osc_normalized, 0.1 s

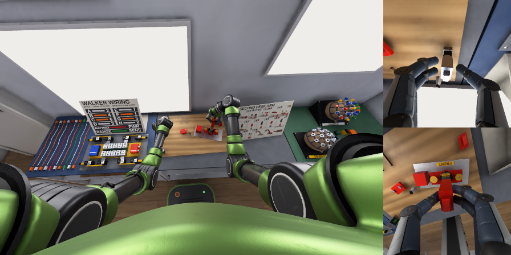R 571 -202 924, -1 -2 -100, -30 -95 2, 15, tips 0 -17 145, 12 15 145, -12 15 145. L 609 188 799, 34 -4 -94, 9 100 0, 34, tips 0 26 145, 12 -25 146, -12 -25 146. Base. Camera 100 -6 1703, 49 -4 -87, -8 -100 0

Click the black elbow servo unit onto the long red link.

[0.001, -0.002, -0.011, 0.000, 0.000, 0.000, 1.00, 0.000, 0.000, 0.000, 0.000, 0.000, 0.000, 0.000, 0.000, 0.000, 0.019, -0.002, -0.041, 0.000, 0.000, 0.000, 0.47, 0.000, 0.000, 0.000, 0.000, 0.000, 0.000, 0.000, 0.000, 0.000, 0.000, 0.000, 0.000]
